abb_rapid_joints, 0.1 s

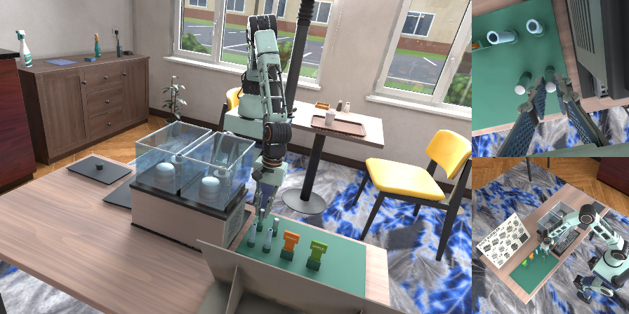R joints -14 45 16 101 -20 37 41, 484 222 93, 0 0 -100, 0 -100 0, 17. Torso joints 348. Base. Camera 1327 389 691, -85 -29 -44, -37 92 11
MoveAbsJ [-13.8,45.2,16.3,100.5,-19.6,37.0,41.0], vmax, fine, tool0;
g_MoveTo 16.7;
Set_torso [347.9];
Set_base [0.0,0.0,0.0];

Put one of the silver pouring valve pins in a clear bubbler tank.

MoveAbsJ [-12.9,41.5,17.6,100.7,-18.1,40.7,40.0], vmax, fine, tool0;
g_MoveTo 0.0;
Set_base [0.1,-0.1,0.0];
